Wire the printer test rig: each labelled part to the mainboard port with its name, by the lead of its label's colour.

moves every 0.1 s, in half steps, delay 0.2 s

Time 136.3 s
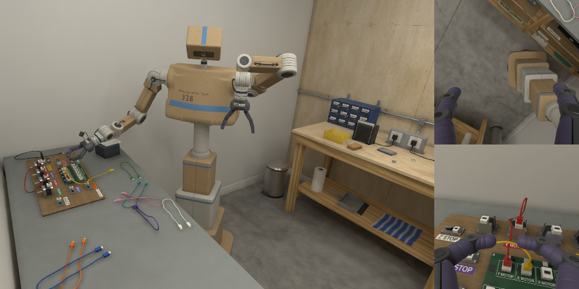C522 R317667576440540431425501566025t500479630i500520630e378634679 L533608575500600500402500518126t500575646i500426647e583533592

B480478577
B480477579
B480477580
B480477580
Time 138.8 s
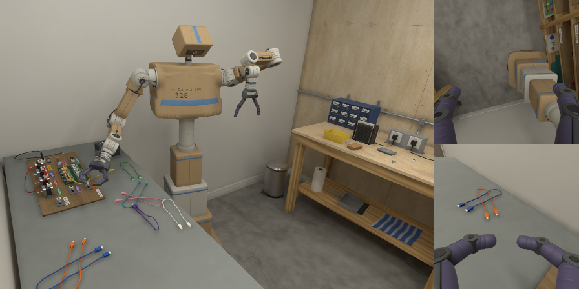C522 R368667518491541409401484503025t500479630i500520630e358631637 L548608636500600500408500462126t500575646i500426647e581533678

R513508499512456561500
R512508501510456558500
R509508504510454558500e463456468
R508508508510454558500
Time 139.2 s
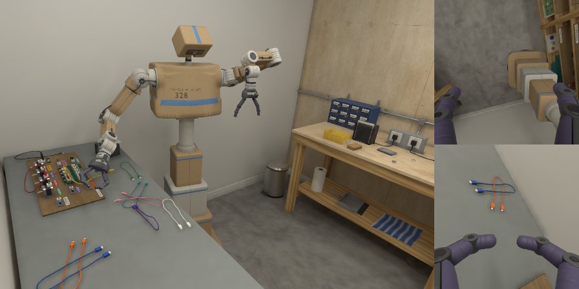C522 R371669518500547412421445471025t500479630i500520630e350624632 L548608636500600500408500462126t500575646i500426647e581533678

R506510510510452558500
R507508512508450558500
R507506512507450555500
R507504514507450555500
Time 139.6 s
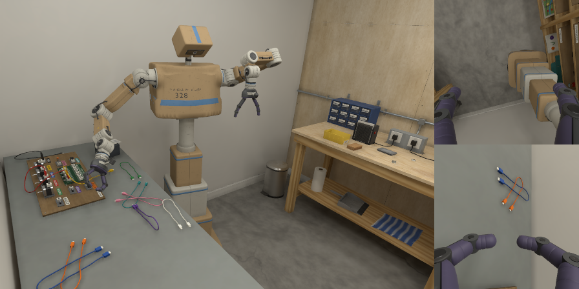C522 R372672519507555416465423447025t500479630i500520630e343615626 L548608636500600500408500462126t500575646i500426647e581533678

R502504517507448555500
R501504519505448555500
R501502521503446552500
R501500521504444550500
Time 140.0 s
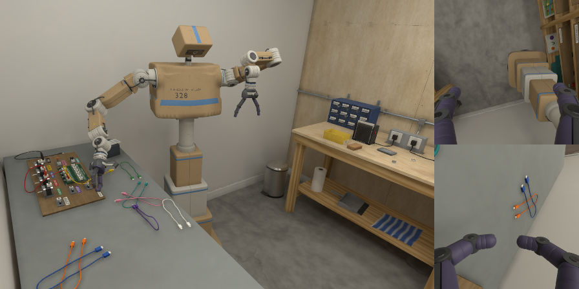C522 R373674521513562423518422440025t500479630i500520630e339607622 L548608636500600500408500462126t500575646i500426647e581533678

R500500525504444548500
R500500527503442548500
R499498529501442546500
R499498531502440544500
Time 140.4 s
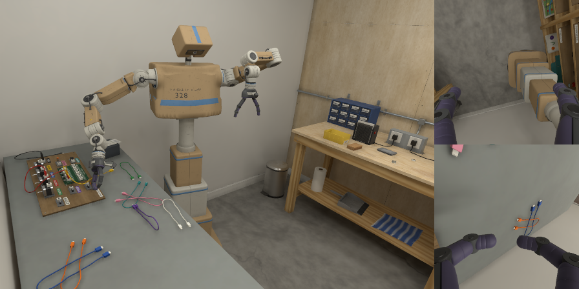C522 R373676526518570431566439456025t500479630i500520630e336599619 L548608636500600500408500462126t500575646i500426647e581533678

R498496534502438542500
R497494536503438540500
R496494540503438538500
R496492542503436536500
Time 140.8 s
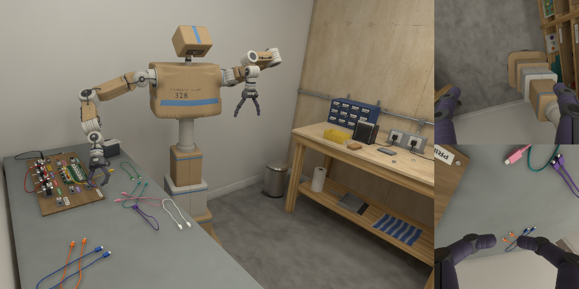C522 R373676532524577441593465492025t500479630i500520630e334592618 L548608636500600500408500462126t500575646i500426647e581533678

R495490546502434533500
R494488548503434530500
R491486553503432528500
R490484555504434526500
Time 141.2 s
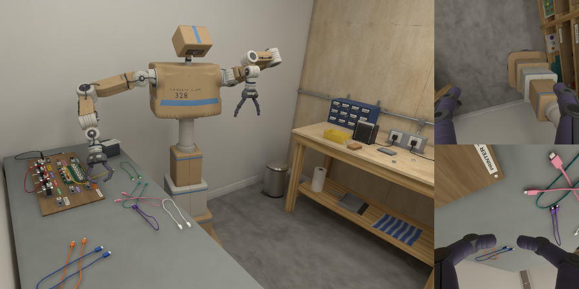C522 R372675541528584454593489536025t500479630i500520630e332585617 L548608636500600500408500462126t500575646i500426647e581533678

R489482559502432523500
R489480561503432519500
R488480565504430517500
R487482569504430516500
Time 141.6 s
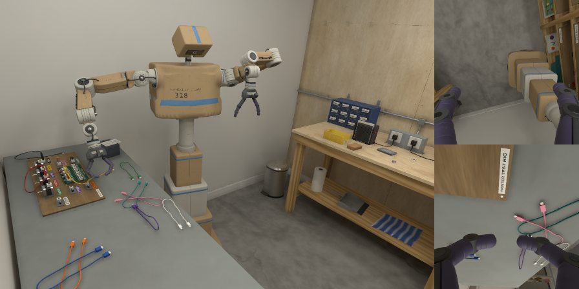C522 R369673553530590470566503575025t500479630i500520630e331578618 L548608636500600500408500462126t500575646i500426647e581533678

R486484573505430512500
R483490576506432510500
R482500580507432506500
R483510584507432504500
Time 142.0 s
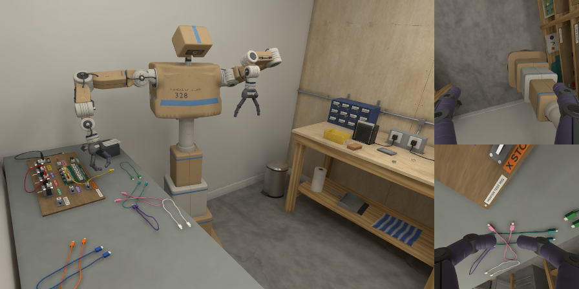C522 R366670567531594489521505598025t500479630i500521630e330571619 L548608636500600500408500462126t500575646i500426647e581533678

R482520590508432502500
R481528594508432500500
R481536592507432496500
R480542596508432494500
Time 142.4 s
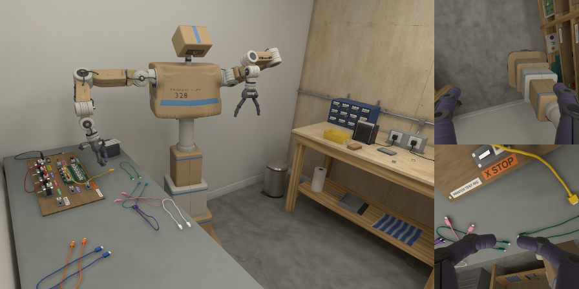C522 R362673585530595508473500596025t500479630i500520630e329570620 L548608636500600500408500462126t500575646i500426647e581533678

R480548598509432490500
R478550596509434490500
R482550580507444489500
R486548566506456491500
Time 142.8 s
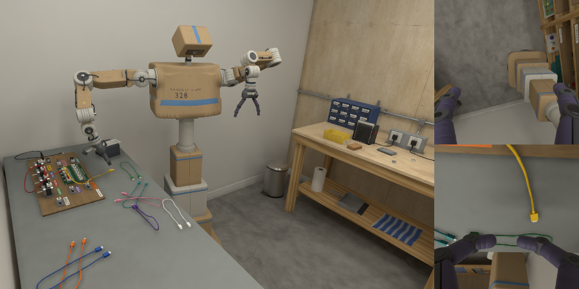C522 R358683605526592528431498572025t500479630i500520630e330576620 L548608636500600500408500462126t500575646i500426647e581533678

R492538539503474495500
R497526520
R500512506
hold
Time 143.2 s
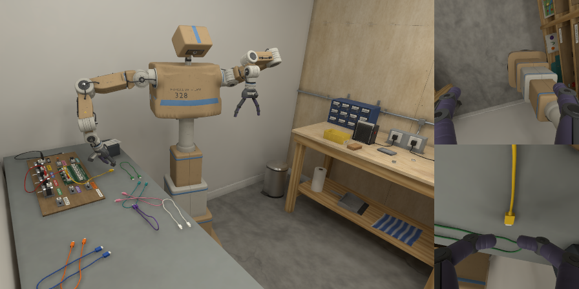C522 R355693616523590538414500551025t500479630i500520630e331585620 L548608636500600500408500462126t500575646i500426647e581533678

hold
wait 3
R502498500
R502498500500498500500
hold
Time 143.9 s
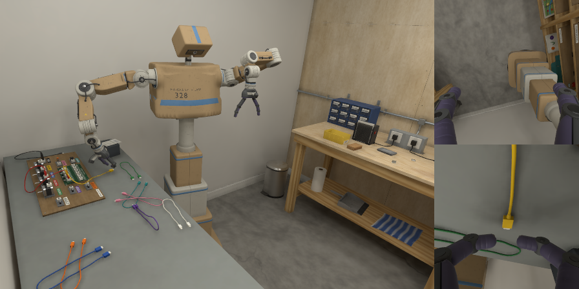C522 R355694616522590538414500551025t500479630i500520630e331585620 L548608636500600500408500462126t500575646i500426647e581533678

hold
R499518506498510501500
R498538510498518501500
R498538510498514501500
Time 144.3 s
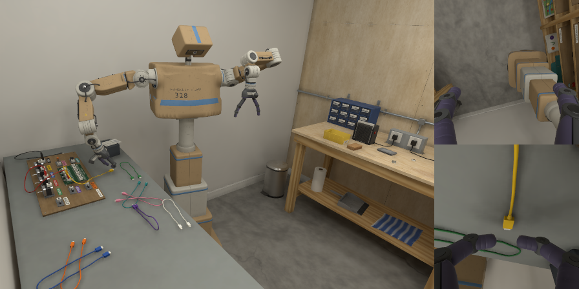C522 R355694616522590538414500551025t500479630i500520630e331587620 L548608636500600500408500462126t500575646i500426647e581533678

R501522504
R501512502
R501506502
hold
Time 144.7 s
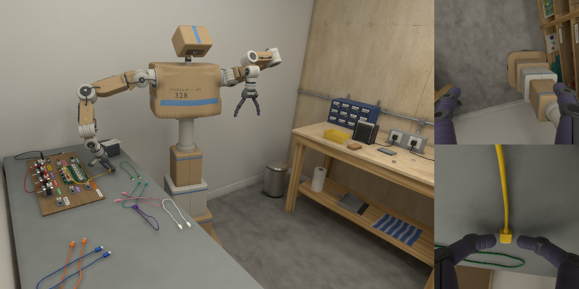C522 R355701617525590535418500558025t500479630i500520630e332591621 L548608636500600500408500462126t500575646i500426647e581533678

hold
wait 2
Rt500506500i500495500
hold
Rt500505500i500495500
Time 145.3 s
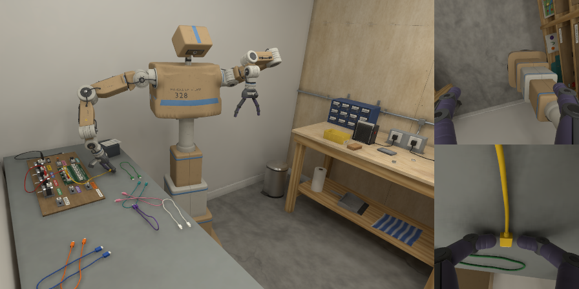C522 R354702617524591535418500557025t500479630i500520630e332591621 L548608636500600500408500462126t500575646i500426647e581533678

Rt500503500i500495500
Ri500495500
R501498502t500500499i500496498
Rt500506495i500487492
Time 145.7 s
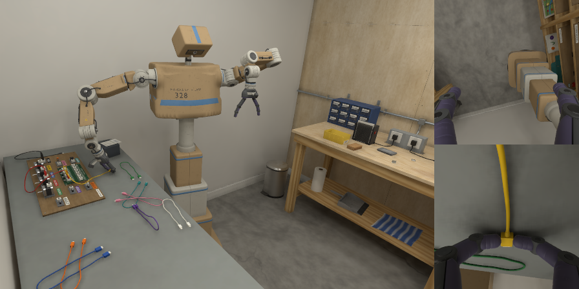C522 R354702617524591535418500557013t500485630i500515631e332591621 L548608636500600500408500462126t500575646i500426647e581533678

Rt500512491i500479485
Rt500514491i500478485
Rt500516491i500476484
hold
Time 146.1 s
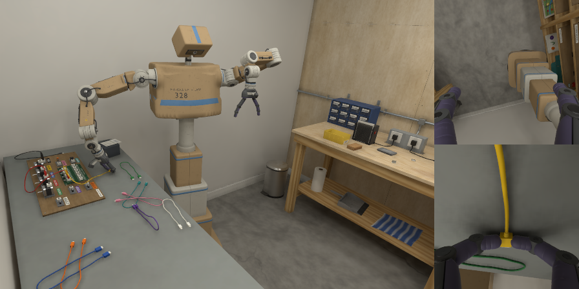C522 R354702617524591535418500557011t500486629i500513629e332592621 L548608636500600500408500462126t500575646i500426647e581533678

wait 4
R501498504
hold
hold
R501486504
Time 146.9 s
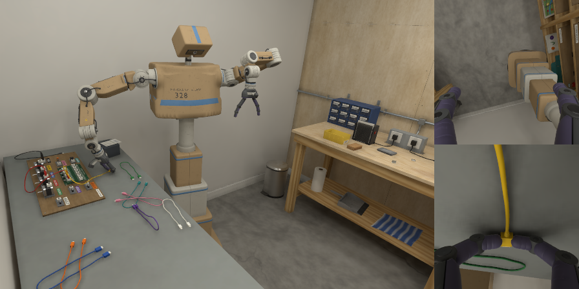C522 R354702617524591535418500557010t500486629i500513630e332592621 L548608636500600500408500462126t500575646i500426647e581533678

R499474504
R489454501499502504500
R478436499497504505500
R456422493491508510500
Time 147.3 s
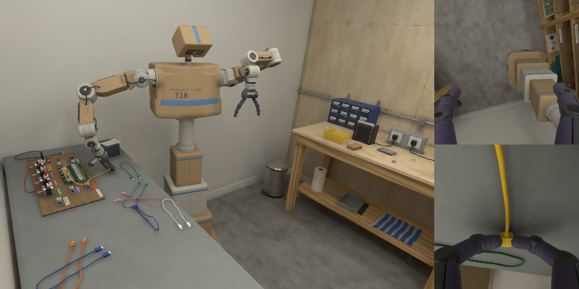C522 R354698617524591535418499558010t500486629i500513630e331586621 L548608636500600500408500462126t500575646i500426647e581533678

R437416488488510516500
R425416486486512521500
R418418484484512525500e509396506
R414426483481512526500
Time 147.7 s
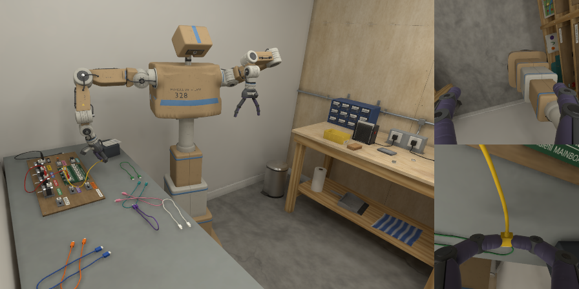C522 R341681614515595526423495563010t500486629i500513630e330563620 L548608636500600500408500462126t500575646i500426647e581533678

R408432481480510530500
R404438480479508534500
R400442479479508536500
R402442480477508535500
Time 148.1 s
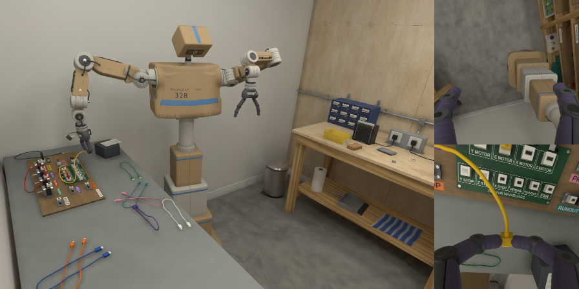C522 R321667609495599511430489570010t500486629i500513630e332546623 L548608636500600500408500462126t500575646i500426647e581533678

R402438480476506537500
R405434483476506537500
R407430485476506539500
R410428488476506537500
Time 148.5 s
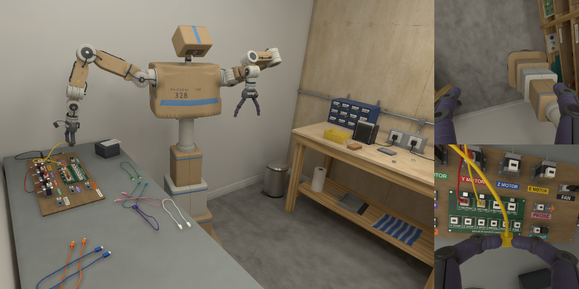C522 R300655604470595496437483576010t500486629i500513630e335537627 L548608636500600500408500462126t500575646i500426647e581533678

R412422490474504537500
R415416493475502535500
R421416495477500534500
R427420496479500534500
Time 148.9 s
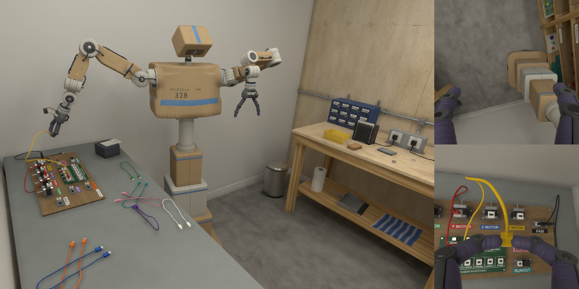C522 R281639601447583482444482581010t500486629i500513630e337531631 L548608636500600500408500462126t500575646i500426647e581533678

R430434499482498533500
R444478501483496527500
R454526501484494523500
R466576504485494519500
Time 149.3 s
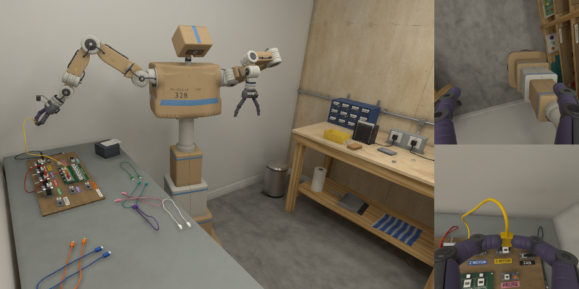C522 R266627599431566471447481583010t500486629i500513630e336530635 L548608636500600500408500462126t500575646i500426647e581533678

R475606508484492517500
R483620518480492514500
R488618530475492510500
R497612538471492507500
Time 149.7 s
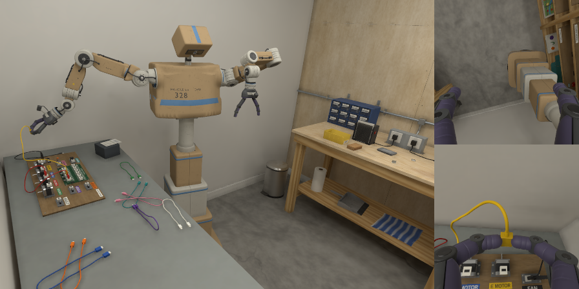C522 R259646600426554460445485582010t500486629i500513630e327552630 L548608636500600500408500462126t500575646i500426647e581533678

R503606540472490505500
R506594532479492503500
R508582525485496501500
R507558514
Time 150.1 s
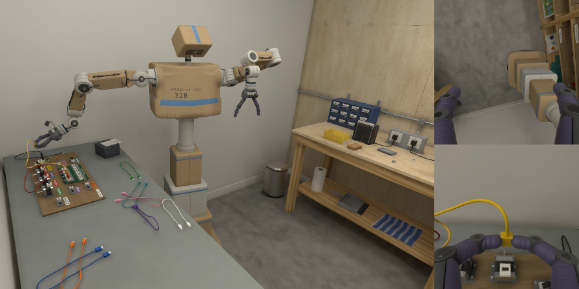C522 R258668606427543447440498580010t500486629i500513630e327583627 L548608636500600500408500462126t500575646i500426647e581534678

R504536509
R501516504
Ri500475482
hold
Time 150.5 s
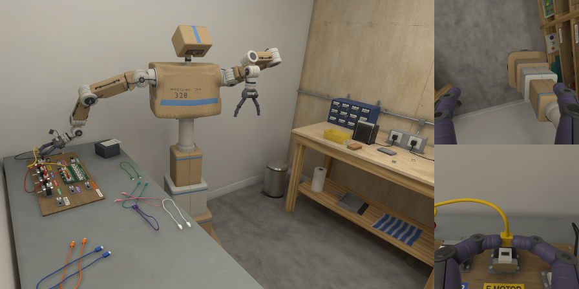C522 R259677608427541445440500580010t500486629i500513630e330594629 L548608636500600500408500462126t500575646i500426647e581533678

hold
hold
hold
R503508503500498500500
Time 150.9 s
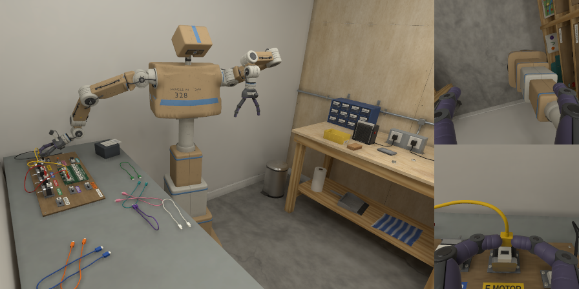C522 R259677608427541446440500580010t500486629i500513630e330594629 L548608636500600500408500462126t500575646i500426647e581533678

R504520501500496498500
R503520503
R501510502
R501504502
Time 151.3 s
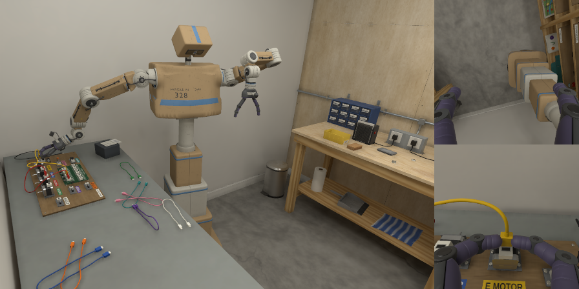C522 R259680608428542444439500579010t500486629i500513630e331597630 L548608636500600500408500462126t500575646i500426647e581533678

R501502502
R501502502
R501502502
R501502504
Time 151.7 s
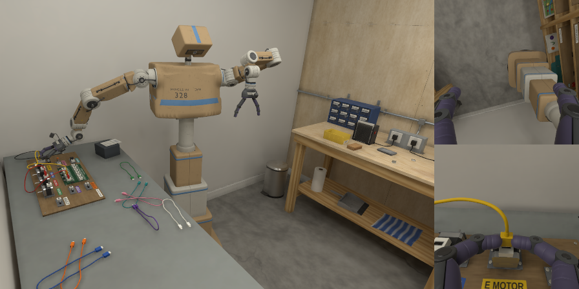C522 R259681607428542444439500579010t500486629i500513630e331598630 L548608636500600500408500462126t500575646i500426647e581533678

R501504504
R501506502
R501506502500500498500
R501508502501500496500
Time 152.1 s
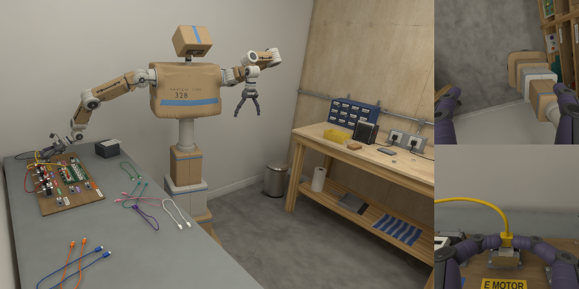C522 R259682608428542444439500579010t500486629i500513630e331599631 L548608636500600500408500462126t500575646i500426647e581533677

R500508502501500496500
R500508502503500497500
R500510502503500495500
R500510500503500495500
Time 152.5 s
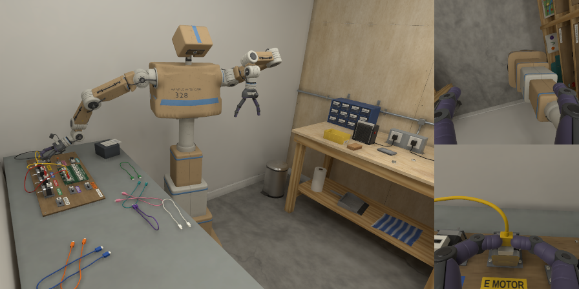C522 R259683608429543445439500579009t500486629i500513630e331599631 L549608636500600500408500462126t500575646i500426647e581533677

R500512500503500495500
R498510500
R500510500503500497500
R500512500503502495500
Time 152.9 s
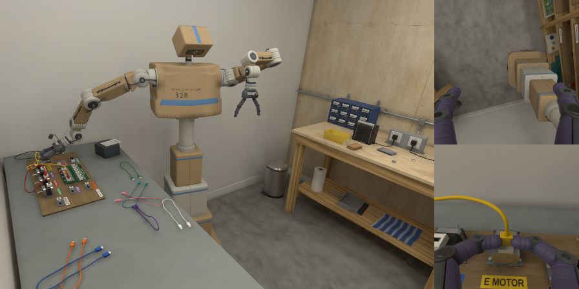C522 R259684608430546445439500579010t500486629i500513630e331599631 L549608636500600500408500462126t500575646i500426647e581533677

R498514500
R498514500501500496500
hold
hold
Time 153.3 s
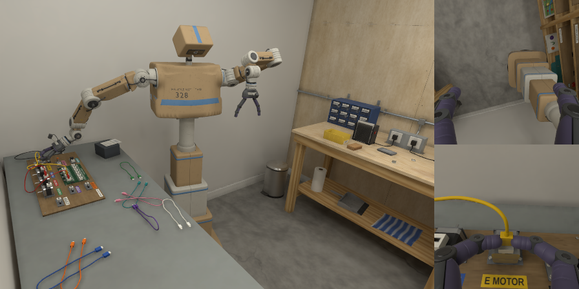C522 R259684608431548446439500579010t500486629i500513630e331598630 L549609636500600500408500462126t500575646i500426647e581533677

R500508502t500512493i500481488
R501502502t500504498i500492497
R501500502t500499500i500501500
Rt500497500i500503500
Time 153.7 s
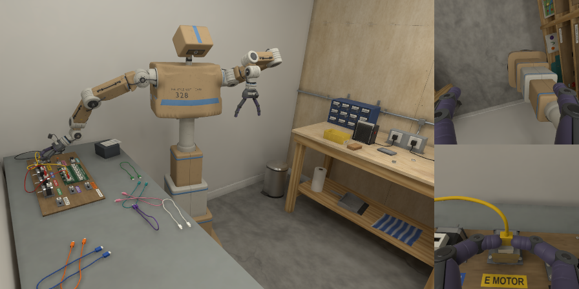C522 R259684608431549447439500579010t500486629i500513630e331598630 L549608636500600500408500462126t500575646i500426647e581533677

R507496506t500495500i500505500
R512488509t500493500i500507500
R519480515t500496501
R522476518i500503501
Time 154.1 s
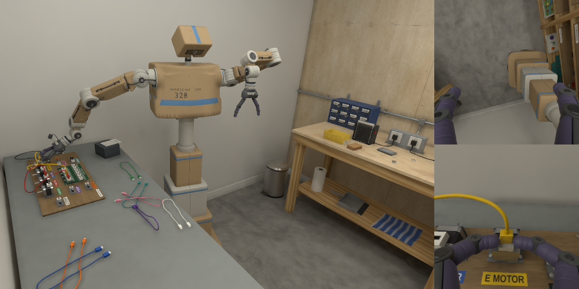C522 R260684608431549447439501579020t500481629i500518630e330596630 L548608636500600500408500462126t500575646i500426647e581533677

R515480514
hold
hold
hold
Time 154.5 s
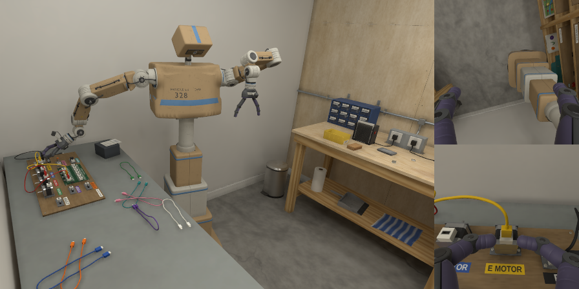C522 R263680611431549447439501579025t500479630i500521631e329593629 L548608636500600500408500462126t500575646i500426647e581533678

R505488505
R507474506499502498500
R511452505496508493500
R516436502491514485500
R528424495484524473500
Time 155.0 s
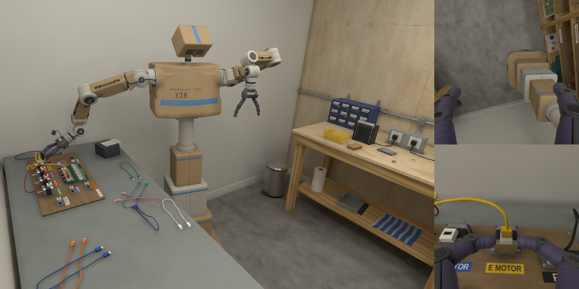C522 R264678611431550447440502580025t500479630i500521631e328588628 L548608636500600500408500462126t500575646i500426647e581533678

R542424488479532462500
R566440483477534453500
R587460482480532448500
R603484482482528446500
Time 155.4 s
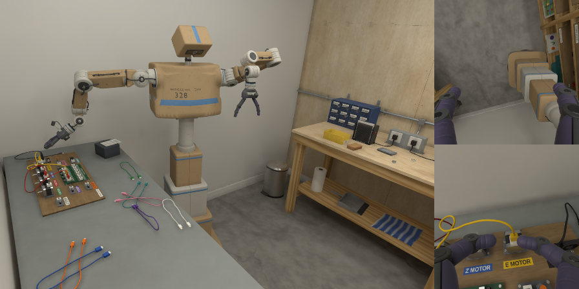C522 R270663609433558454459522588025t500479630i500521631e326564628 L548608636500600500408500462126t500575646i500426647e581533678

R612500482484526449500
R613512483488526450500
R613520483490526450500
R615524483490528448500
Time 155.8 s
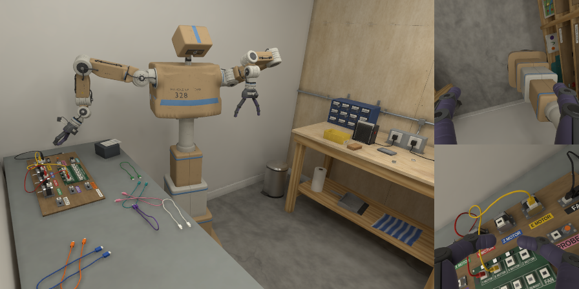C522 R292661606448574458489543590025t500479630i500521631e328551631 L548608636500600500408500462126t500575646i500426647e581533677

R614524481490528450500
R615520477492530449500
R613514475494530449500
R612508472494530449500
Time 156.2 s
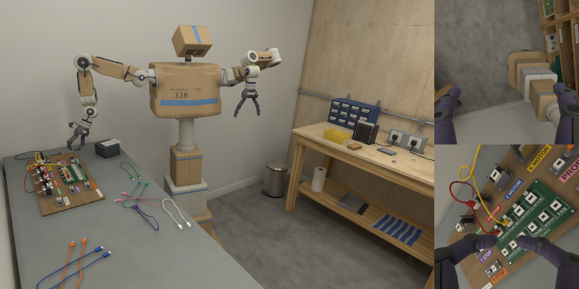C522 R316667601469587461524547585025t500479630i500521631e328549631 L548608636500600500408500462126t500575646i500426647e581533677

R612506472496530450500
R612504472497530452500
R613504475499528452500
R612514482502526457500
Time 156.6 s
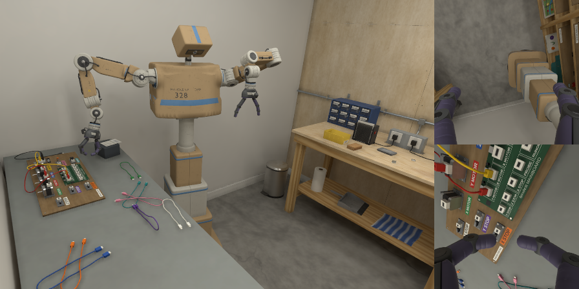C522 R340670595493592462556535575025t500479630i500521631e327552631 L548608636500600500408500462126t500575646i500426647e581533678

R604528495506522467500
R601544507509518473500
R601554517510516476500
R601554523509516480500
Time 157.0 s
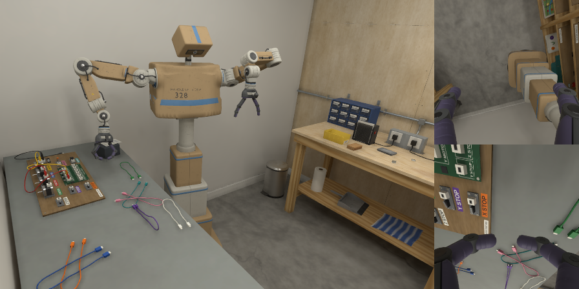C522 R363674592512593464576515563025t500479630i500521631e327562626 L548608636500600500408500462126t500575646i500426647e581533678

R599548526509514482500
R586546526508510485500
R566546523507508489500
R538536514506506493500
